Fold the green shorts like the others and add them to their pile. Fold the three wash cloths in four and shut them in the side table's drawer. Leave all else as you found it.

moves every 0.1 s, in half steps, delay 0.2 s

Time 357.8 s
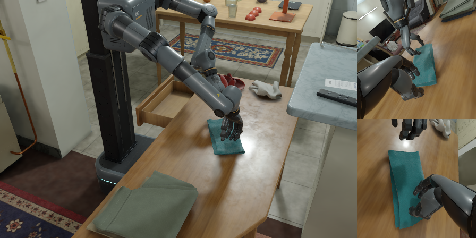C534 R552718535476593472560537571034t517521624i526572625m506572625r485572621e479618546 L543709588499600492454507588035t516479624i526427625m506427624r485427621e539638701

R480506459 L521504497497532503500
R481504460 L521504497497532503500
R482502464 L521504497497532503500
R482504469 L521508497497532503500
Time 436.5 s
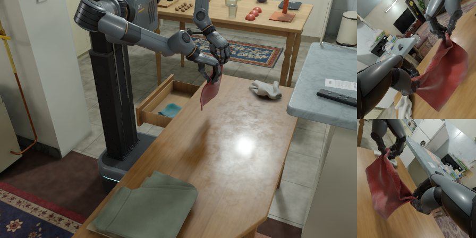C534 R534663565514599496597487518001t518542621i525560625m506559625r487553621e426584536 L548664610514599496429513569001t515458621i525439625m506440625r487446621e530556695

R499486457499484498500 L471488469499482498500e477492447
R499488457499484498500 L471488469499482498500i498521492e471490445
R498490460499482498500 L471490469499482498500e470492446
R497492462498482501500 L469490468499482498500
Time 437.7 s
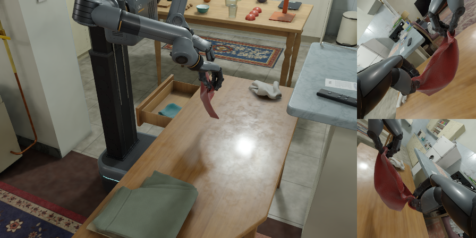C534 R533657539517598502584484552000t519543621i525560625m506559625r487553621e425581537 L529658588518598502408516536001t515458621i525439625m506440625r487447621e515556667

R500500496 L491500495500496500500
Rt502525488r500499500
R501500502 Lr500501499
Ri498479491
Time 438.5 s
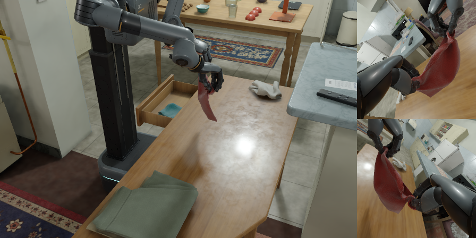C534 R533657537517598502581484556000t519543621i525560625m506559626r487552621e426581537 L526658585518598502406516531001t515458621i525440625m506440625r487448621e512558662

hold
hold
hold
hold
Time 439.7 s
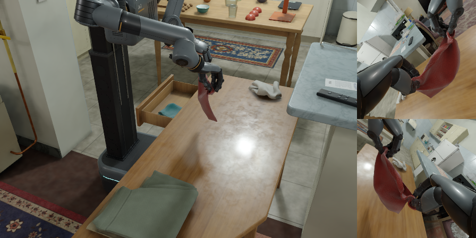C534 R533657537517598502581484556000t519543621i525560625m506559625r487552621e426581537 L526658585518598502406516531001t515458621i525440625m506440625r487448621e512558662

hold
hold
hold
hold
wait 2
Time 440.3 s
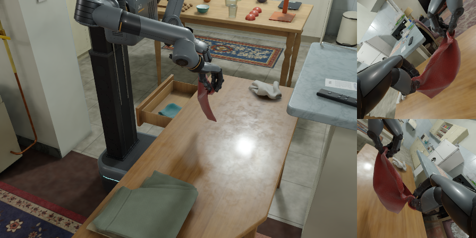C534 R533657537517598502581484556000t519543621i525560625m506559625r487552621e426581537 L526658585518598502406516531001t515458621i525440625m506440625r487448621e512558662

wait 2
R496508502499500503500 L496506502499500503500
R492518501500500504500 L492514501500500504500
R487528501500498509500 L487520501500500509500
R483532501499500512500 L485526500499500512500
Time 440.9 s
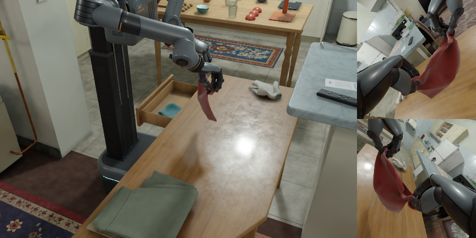C534 R533657537517599502582485556000t519543621i525560625m506559625r487552621e426581537 L525658585517598502406516531001t515458621i525440625m506440625r487448621e512558662

R480538500499500512500 L482530499499500512500
R478542501497500512500 L478532501499500512500
R478542501497500514500 L478532499497500514500
R477544501497500514500 L480532498497500514500e506520489
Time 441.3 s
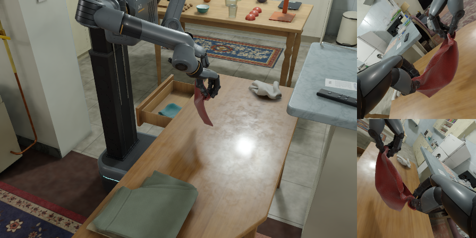C534 R528665536508600501582492556000t519543621i525560625m506559625r487552621e428583536 L521664584509600501405508531001t515458621i525440625m506440625r487448621e515562661

R477544501497500514500 L480534498497500514500e503520488
R478542501497500512500 L478532499497500514500
R480540500499500512500 L480530500499500512500
R481536502499500512500 L483526501499500512500t506474487
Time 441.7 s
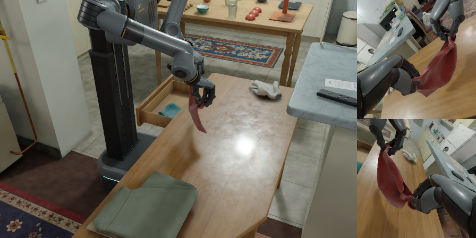C534 R524674536499600500583501556000t519543621i525560625m506558625r487552621e430583536 L517671583500600500405500531001t515458621i525440625m506440625r487448621e516565659

R486528502498500510500 L487522501498500510500
R490520502499500507500 L491516500499500507500
R496510500 L495508502
R498502501 L497502503
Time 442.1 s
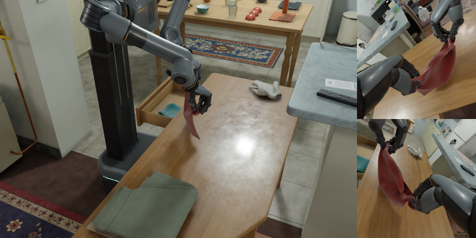C534 R519681536491600499582508556000t519542621i525560625m506558625r487552621e432585535 L513676583492600499405492531001t515458621i525440625m506440625r487448621e518569659

L499500503
hold
R501500502
hold
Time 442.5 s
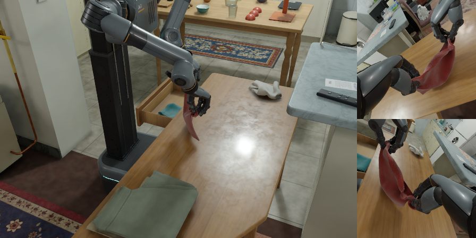C534 R518683535490599499582509556000t519542621i525560625m506558625r487552621e432585535 L512677582490600499405491531001t515458621i525440625m506440625r487448621e519570658

hold
hold
R508506503 L506506504
R515512504499500503500 L515512504499500503500
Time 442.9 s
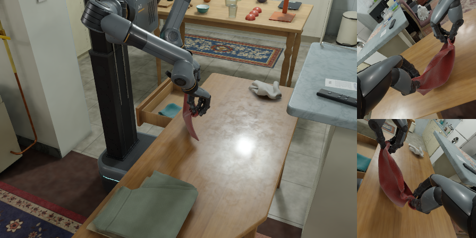C534 R519683535490599499582509556000t519542621i525560625m506558625r487552621e432585535 L512678582490600499405491531001t515458621i525440625m506440625r487448621e519570658

R522520506 L524518505
R528522505497500503500e544504500 L529518507500500504500
R534522507497500503500 L532520508498500505500
R536520508499500503500 L536518508
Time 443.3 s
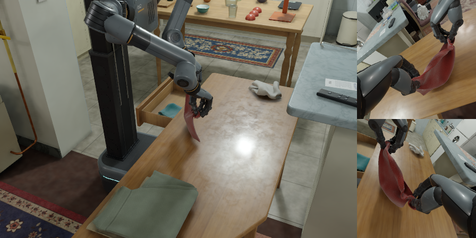C534 R521685536489599499582510556000t519542621i525560625m506558625r487552621e436586535 L514680583489599499405490531001t515458621i525440625m506440625r487448621e520572659

R537518510 L537514510e520520511
R537514510 L539512509e527526517
R539512509499500498500 L539510509
R539512509 L542510510
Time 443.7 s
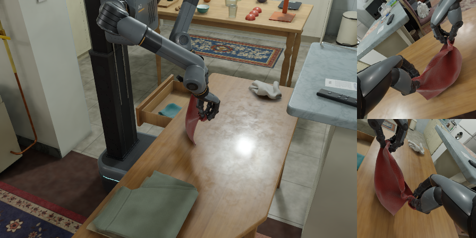C534 R529690537486599498582512556000t519542621i525560625m506558625r487552621e447588536 L522683584487599498406488531001t515458621i525440625m506440625r487448621e525575662

R537512510498500496500 L542510510501500497500
R535512511499500494500 L542512512500500496500
R535512511499500494500 L542514512499500494500
R537512510501500493500 L544516511501500493500
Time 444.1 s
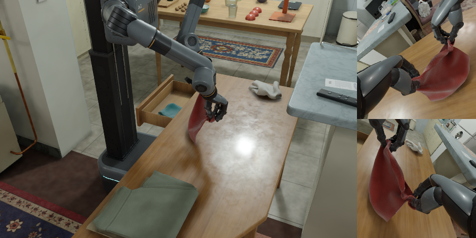C534 R537692539488599498582511556000t519542621i525560625m506558625r487552621e454591537 L531686586488599498406489531001t515458621i525440625m506440625r487448621e529578665

R538514512500500491500 L544516511501500493500
R535516511500500491500e522518506 L545518513500500491500e502512495
R533516510500500491500 L545520513500500491500e499510494
R531516511500500491500 L540522511500500491500e501518493
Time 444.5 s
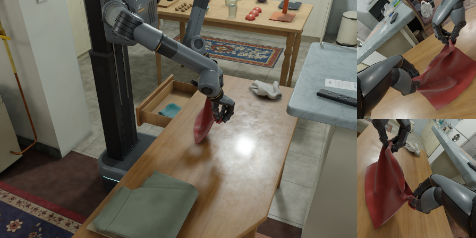C534 R545695541493600499582506557000t519542621i525560625m506558625r487552621e459595538 L540689588492600499405493531001t515458621i525440625m506440625r487448621e531581666

R529518511500500489500 L540524511501498488500e501522493
R529518511501500488500 L540526511501500488500
R525520511501500488500 L537528510501500488500e512538501
R524522509501500488500 L535530511500500489500e517544508
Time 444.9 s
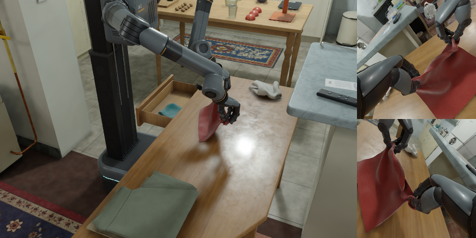C534 R552699543500600499583500556000t519543621i525560625m506558625r487552621e463599539 L550694590500600500405500530001t515458621i525440625m506440625r487448621e531584666

R525524511501500488500 L535534511500500489500e510542502
R524526509501500488500e497546499 L533536510501500488500e509548500
R521526508501500488500 L527536506501500488500e509552505
R516526506501500488500 L522534506500500489500e510556507
